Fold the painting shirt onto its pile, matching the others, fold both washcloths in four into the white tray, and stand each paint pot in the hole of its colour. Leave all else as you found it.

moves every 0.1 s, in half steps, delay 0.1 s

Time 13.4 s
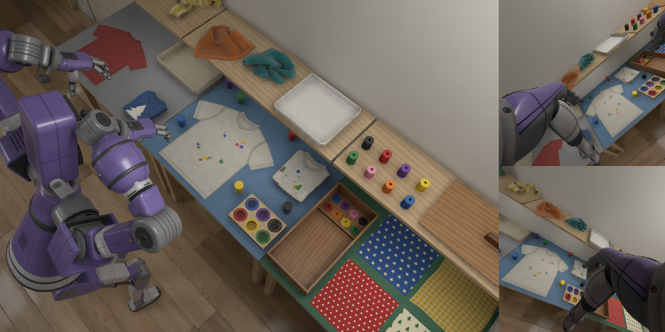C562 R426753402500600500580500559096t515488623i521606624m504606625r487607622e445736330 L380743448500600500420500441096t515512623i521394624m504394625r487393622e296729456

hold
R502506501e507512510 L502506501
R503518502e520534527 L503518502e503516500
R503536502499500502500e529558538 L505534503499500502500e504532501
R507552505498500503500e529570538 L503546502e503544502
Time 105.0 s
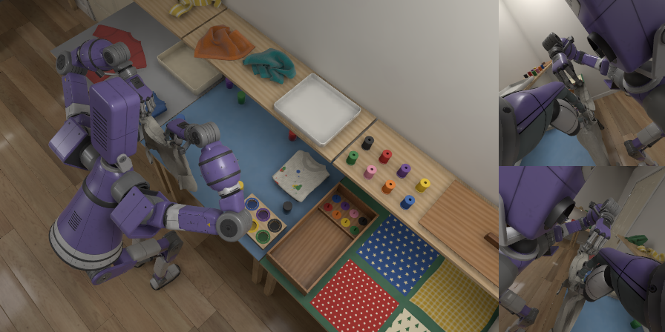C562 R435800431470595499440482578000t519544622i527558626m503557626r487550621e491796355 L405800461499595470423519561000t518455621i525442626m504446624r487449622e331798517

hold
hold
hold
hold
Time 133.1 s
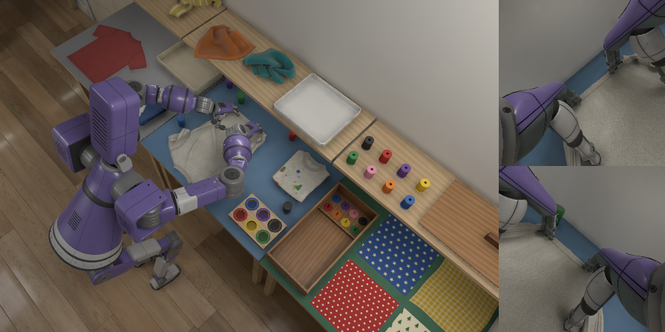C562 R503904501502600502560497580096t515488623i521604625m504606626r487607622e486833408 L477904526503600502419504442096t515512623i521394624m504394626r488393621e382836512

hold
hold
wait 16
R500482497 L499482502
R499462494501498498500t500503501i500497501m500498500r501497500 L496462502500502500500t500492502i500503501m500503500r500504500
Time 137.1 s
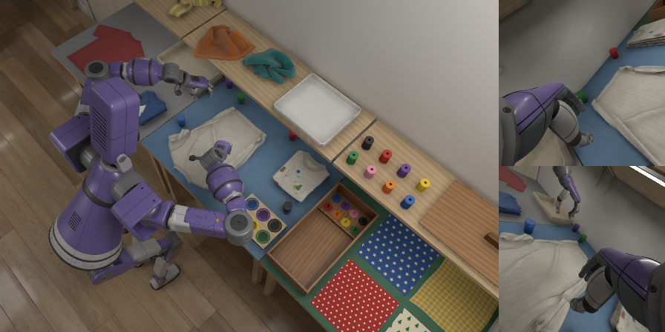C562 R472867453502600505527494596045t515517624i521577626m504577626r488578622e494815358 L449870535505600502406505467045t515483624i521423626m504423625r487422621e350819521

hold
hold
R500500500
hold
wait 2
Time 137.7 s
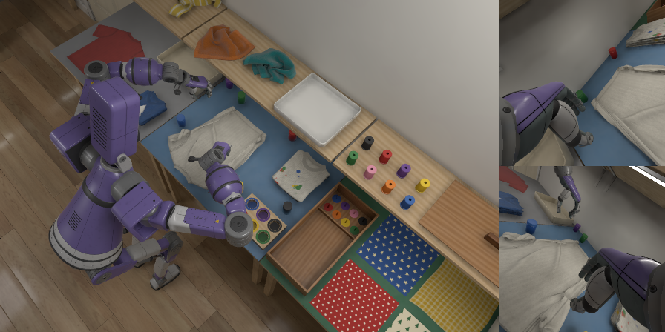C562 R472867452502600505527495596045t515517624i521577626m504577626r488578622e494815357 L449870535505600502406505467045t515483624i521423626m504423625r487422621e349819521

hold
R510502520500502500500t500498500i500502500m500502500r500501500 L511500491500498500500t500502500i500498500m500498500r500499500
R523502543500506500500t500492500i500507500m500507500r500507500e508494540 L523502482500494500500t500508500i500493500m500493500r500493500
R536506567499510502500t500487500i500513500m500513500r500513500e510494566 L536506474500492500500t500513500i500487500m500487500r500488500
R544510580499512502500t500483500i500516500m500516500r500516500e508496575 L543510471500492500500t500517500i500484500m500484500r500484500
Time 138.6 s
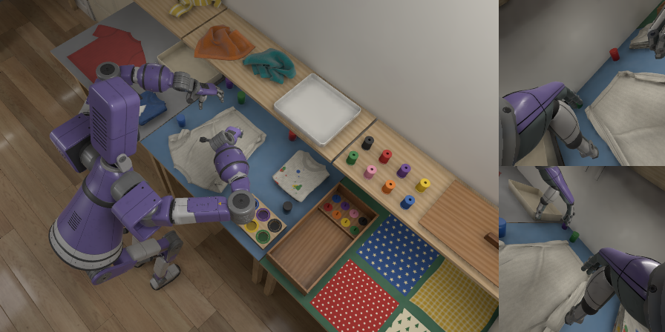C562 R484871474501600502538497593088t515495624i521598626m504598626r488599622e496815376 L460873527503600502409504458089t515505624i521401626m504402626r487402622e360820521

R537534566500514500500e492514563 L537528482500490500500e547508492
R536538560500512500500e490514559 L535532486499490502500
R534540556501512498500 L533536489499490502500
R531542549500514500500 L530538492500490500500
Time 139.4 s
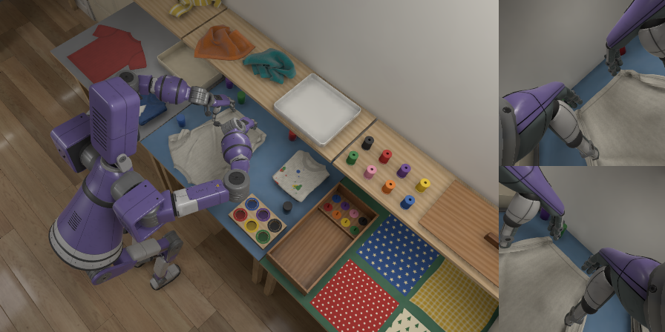C562 R497887496500600501555499584090t515494624i521599625m504599626r488600622e491823400 L474888523502600501416502446090t515506624i521401626m504401625r487400622e377827516

R523556526500510500500 L517552510500494500500
R519560521e482528529 L515556513500496500500
R515556513501502498500 L513554512
R510544510 L510546510
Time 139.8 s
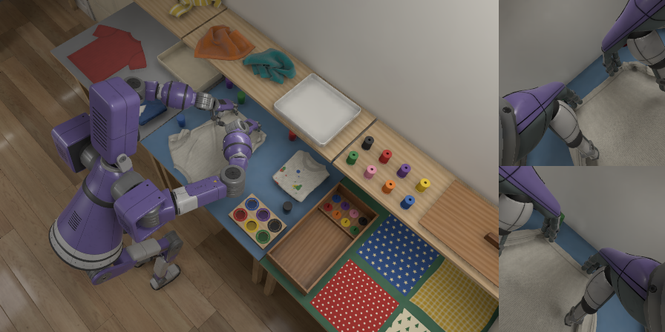C562 R502899501500600500559500581090t515494624i521599625m504599626r488600622e487830408 L477899525500600500418501442090t515506624i521401626m504401625r487400622e382832513

R504528505 L505528506
hold
hold
hold
R507500493 L497500505
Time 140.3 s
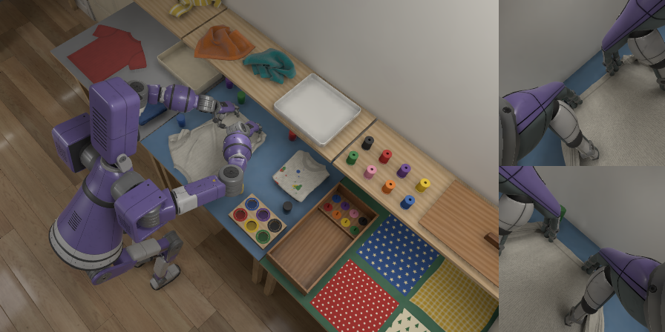C562 R502904502501600501559499580090t515494624i521599625m504599626r488600622e485833410 L478904526500600501418501442090t515506624i521401626m504401625r487400622e385836511

R514500488 L489500512e488494506
R520500480 L482500519e483492510
R525500476 L475500524e479492512
R527500473 L473500527
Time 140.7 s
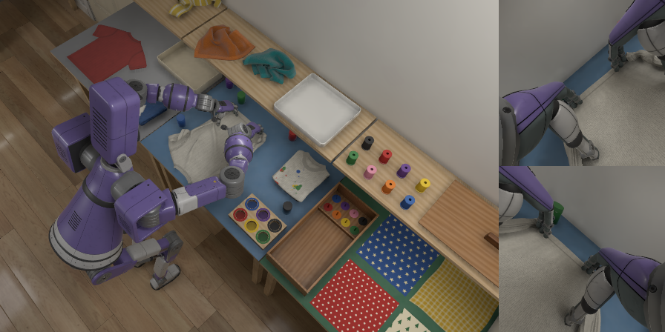C562 R505904500501600501559499581090t515494624i521599625m504599626r488600622e487833408 L476904528501600501418501442090t515506624i521401626m504401625r487400622e383835512

R527500473 L474500526
R527500473 L474500526
R527500473 L474500526
R527500473 L473500527
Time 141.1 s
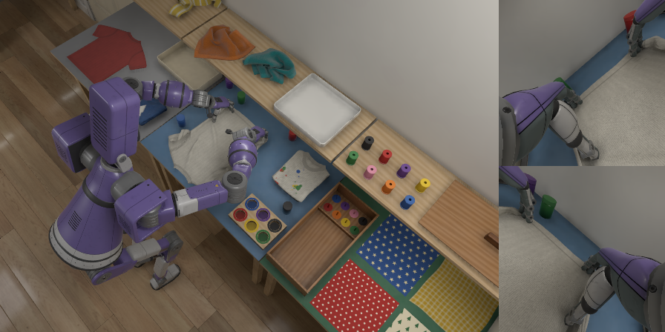C562 R510904494501600501559499580090t515494624i521599625m504599626r488600622e489833402 L471904534501600501418501442090t515506624i521401626m504401625r487400622e378834514

R527500473 L474500526
R527500473e510492480 L474500526
R526502474 L474500526
R527500475 L474500526
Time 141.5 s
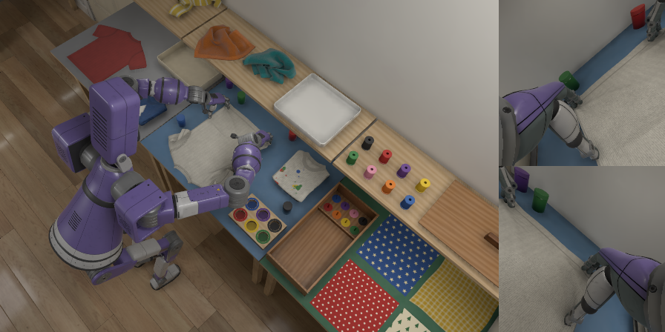C562 R515904489501600501559499580090t515494624i521599625m504599626r488600622e491832398 L466904539501600501418501442090t515506624i521401626m504401625r487400622e373834516

R526500474t499500500 L475500524
R523500477 L480500520
R517500483 L484500516e489492505
R510500490 L490500510
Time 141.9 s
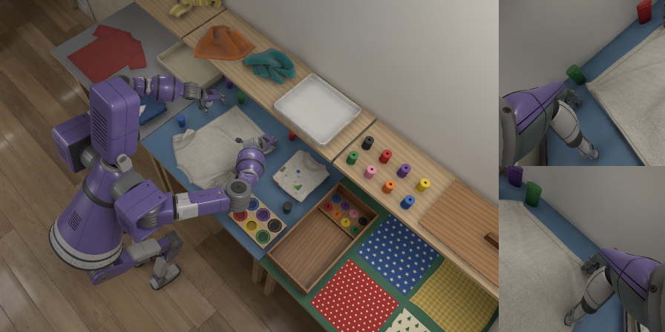C562 R521904484501600501559499580090t515494624i521599625m504599626r488600622e492831394 L461904544501600501418501442090t515506624i521401626m504401625r487400622e369834517

hold
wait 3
Rt499501500
R499490502 L500490497501500498500
R494470501501500498500 L498470496502500497500
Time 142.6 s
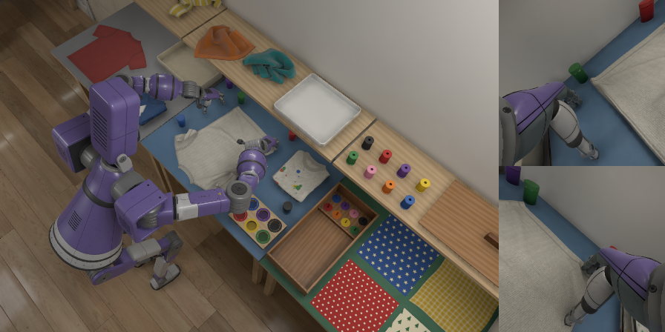C562 R522904482501600501559499580090t515494624i521599625m504599626r488600622e492831392 L459903545500600501418501442090t515506624i521401626m504401625r487400622e369833517

R491450499505498496500t500505500i500493500m500495499r500495500 L493450495503502495500t500494500i500504500m500505500r500505500
R486436495505494496500t500511500i500488500m500490499r500489500e511466471 L490438493503504495500t500489500i500510500m500511500r500511500
R481434489504490498500t500512500i500487500m500488500r500488500e510462468 L491436489502508497500t500489500i500510500m500512500r500512500
R476436485503488500500t500511500i500487500m500488500r500488500 L491444489501510498500t500489500i500510500m500512500r500512500
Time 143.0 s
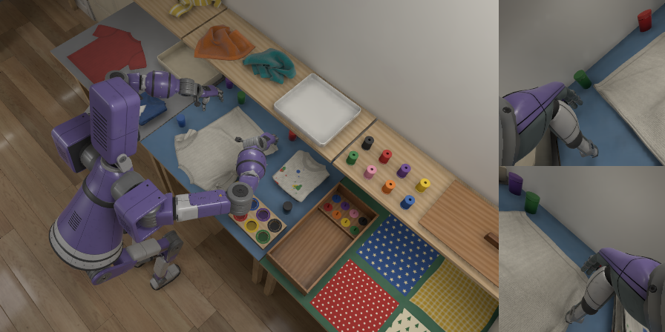C562 R520895482503600503558496581079t515500625i521593625m504595625r488595622e494827389 L459895544504600503418505444080t515500625i521405626m504406625r487405622e364830519

R471440479500486500500t500511500i500487500m500488500r500488500 L491446489500510500500t500489500i500510500m500512500r500512500
R465446473499486502500t500511500i500487500m500488500r500488500 L490454486498510499500t500489500i500510500m500512500r500512500
R460446467500486500500t500510500i500495500m500488500r500488500 L490452486500510500500t500490500i500510500m500512500r500512500
R456450461500486500500t500509500i500495500m500495500r500495500 L492458484500512500500t500491500i500510500m500505500r500505500
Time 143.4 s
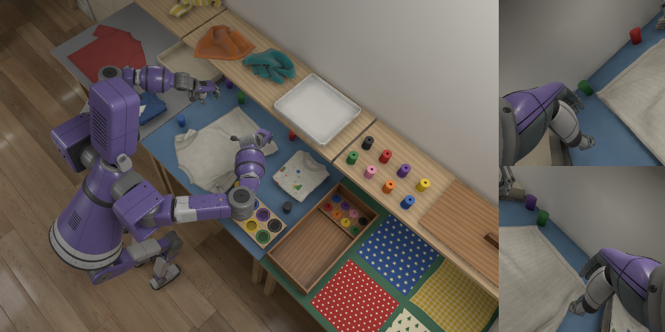C562 R514882478503600504550495586049t515514625i521576625m504579625r488580622e495821381 L457884542505600503414506449052t515487625i521418626m504421626r487420622e359824520

R451452455499486502500t500502500m500496500r500496500 L493460483499512502500t500498500i500506500m500504500r500504500
R444456451499486502500t500503500e499474446 L493464483499510502500t500497500i500505500
R437460443499486502500t501505499i500497500m500497500e497476439 L493468483500510500500i500503499e486478502
R434466438499486502500t501517496i500491498m500495499e494482437 L491474481500510500500t500493499i500505499m500503499
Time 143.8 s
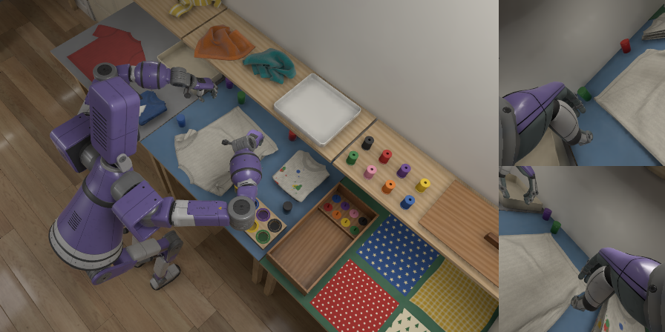C562 R504872469503600505541495591037t515520625i521572625m504572625r488573622e496816370 L455875538505600503410505456038t515480625i521427626m504428626r487427622e356821521

R427470431499484502500t500503500i500499500m500499500 L492476480500510500500t500499500i500501500m500501500
R423478425499486502500t500496501i501502501 L491482479500510500500t500499500i500499500
R429484430499488502500m500502501 L491488481498510499500t500502500m500499500
R438490439500490500500 L494494484500508500500
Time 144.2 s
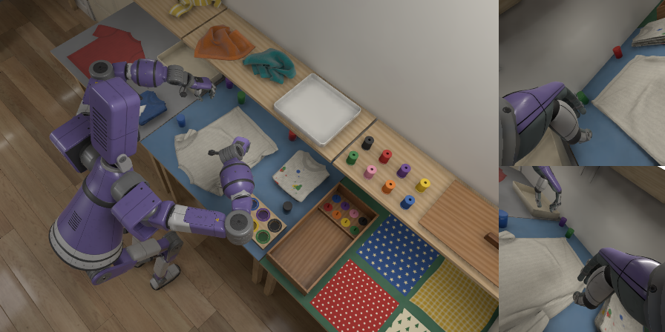C562 R490866456502600505532495595027t515527624i521569625m504570625r488572622e494814356 L453871534505600503407506463032t515477624i521430625m504429625r487428622e353818521

R457496460499492502500i500501500 L498498489499506502500
R480500480499496502500 L499500494
hold
hold
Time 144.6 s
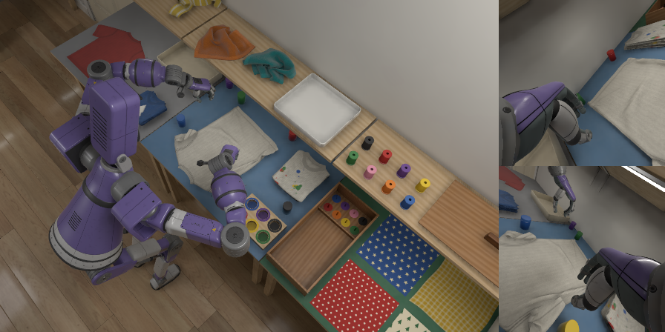C562 R480865447502600505527495596034t515522625i521571626m504571626r488572622e491814347 L452870532505600502406505467034t515478624i521429625m504429625r487428622e352818521

hold
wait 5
R497500500 L496500499 B501500499
R492500501500498500500 L487500501500498500500 B503500497
R485500504 L477500501500496500500 B506499493
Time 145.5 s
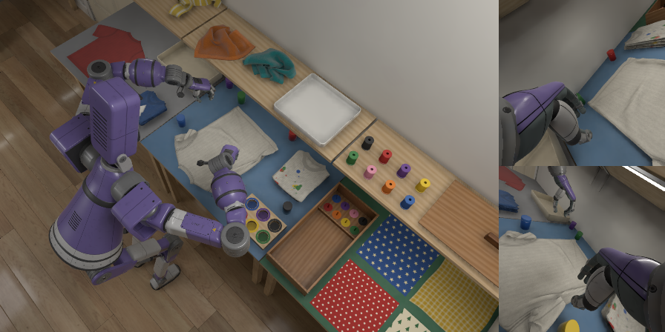C562 R480865447501600505527495596034t515522625i521571626m504571626r488572622e491814348 L452870532505600502406505467034t515478624i521429625m504429625r487428622e352818521

R478500507500496500500 L466502503500496500500 B509498490
R471500506500494500500 L456502500500496500500 B512498487
R468502507500492500500e505490513 L448500500500494500500 B513498484
R464502509500494500500e505492521 L446500501500494500500 B514498483
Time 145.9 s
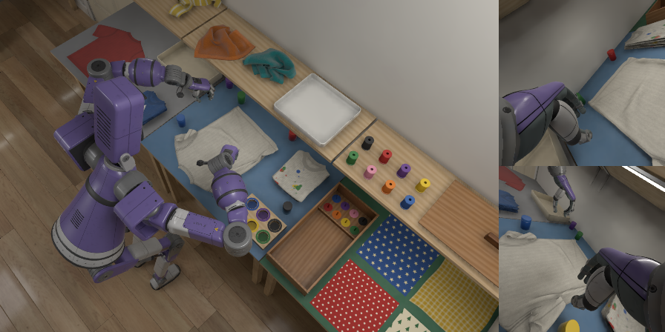C562 R480865447502600505527495596034t515522625i521571626m504571626r488572622e494814348 L452870532505600502406505467034t515478624i521429625m504429625r487428622e352818524

R463500508500494500500 L443500501500492500500 B515498483
R464500506500494500500 L446500501500494500500 B515498484
R470500508500494500500 L453502501499494502500 B513498485
R475500507500496500500 L462500502 B510498488
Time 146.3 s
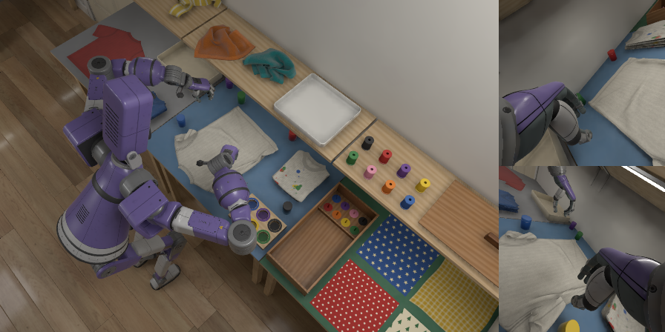C562 R480865447502600505527495596034t515522625i521571626m504571626r488572622e497813349 L452870532505600502406506467034t515478624i521429625m504429625r487428622e351818527

R480500503500496500500 L471498499500496500500 B507498491
R487500501 L484500498 B504499495
hold
L497500500
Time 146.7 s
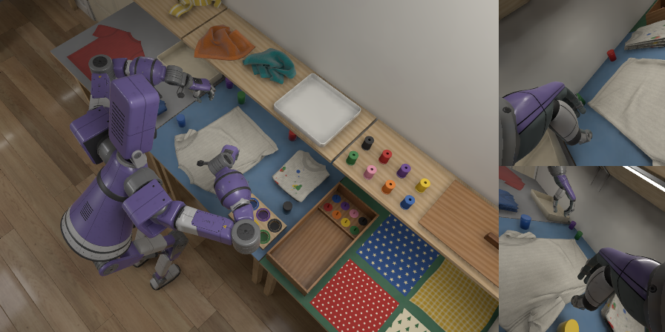C562 R481865447502600505527495596034t515522625i521571626m504571626r488572622e500813350 L453870532505600502406505467034t515478624i521429625m504429625r487428622e352818529

hold
hold
hold
R489502509500494500500 L509508504502508501500
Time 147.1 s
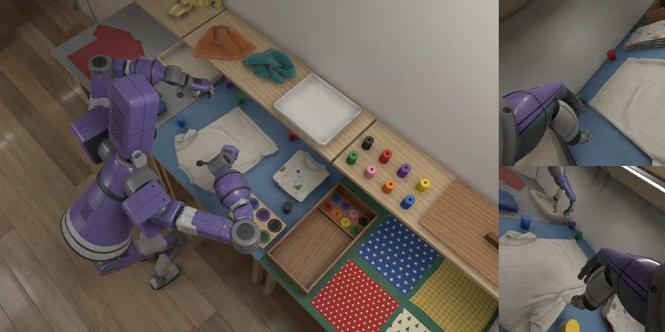C562 R480865447502600505527495596034t515522625i521571626m504571626r488572622e500813350 L452870532505600502406505467034t515478624i521429625m504429625r487428622e352818529

R476504520500486500500 L520516507503516500500
R464508533500478500500 L532526510504526501500
R458512541499472502500 L538530512506532499500
R450514546499468502500 L542532513506534499500
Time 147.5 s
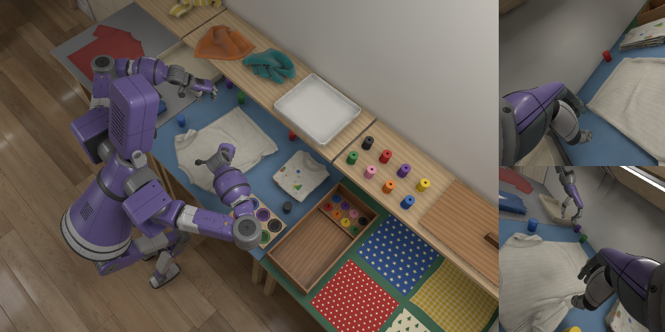C562 R476866450502600505519495598034t515522625i521571626m504571626r488572622e501814354 L456873533505600503403506477034t515478624i521429625m504429625r487428622e355819529

R449514547500468500500 L540530513506534499500
R448514549500470500500e510498569 L539528511507536500500
R450516550499470502500 L536526511507534500500
R447518551499470502500 L536524511507534500500
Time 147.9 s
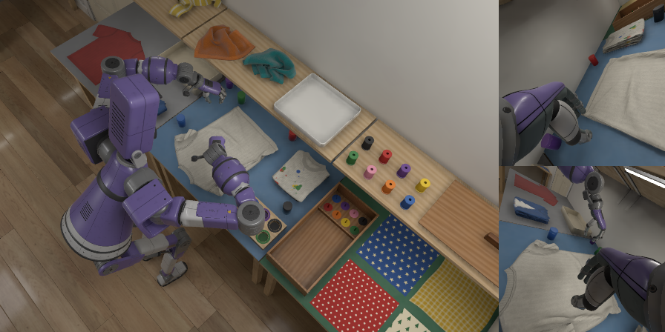C562 R466869460500600504497496600034t515522625i521571626m504571626r488572622e504814368 L464879535506600506400506502034t515478624i521429625m504429625r487428622e364822530

R446520552500470500500 L533524512504534501500
R447518553500472500500 L532518510504532501500
R445518557500474500500e492506580 L532520510502530501500
R444520558500476500500e486504586 L531518512502526501500
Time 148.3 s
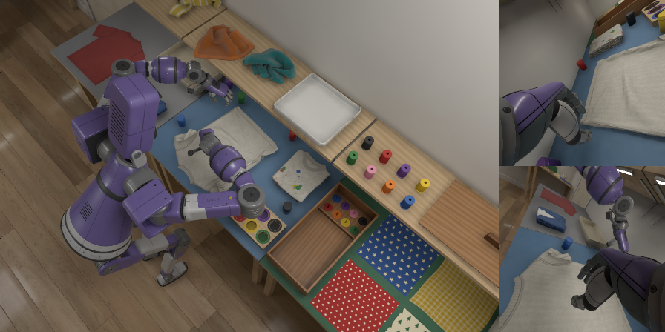C562 R455872470499600503476497597034t515522625i521571626m504571626r488572622e504816384 L471883538507599508403505525034t515478624i521429625m504429625r487428622e373825529

R444522558500476500500 L529518511499524502500
R443524560502476501500 L527514510499524502500
R443526563502478501500 L527514510499522502500
R442528564502478501500 L527512510500522503500
